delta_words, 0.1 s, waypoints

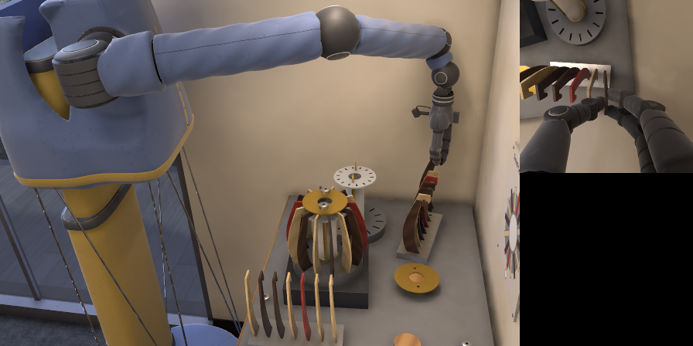R 466 840 1435, -3 100 -5, 45 6 89, 0, tips 0 -12 176, 15 9 178, -15 10 177. Base. Camera 1071, -5 51 86, 100 10 0

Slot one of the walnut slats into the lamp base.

R left 42 up 17 away 24 tipaway 0 open 1t500527484i500477488m500479489 B500500500
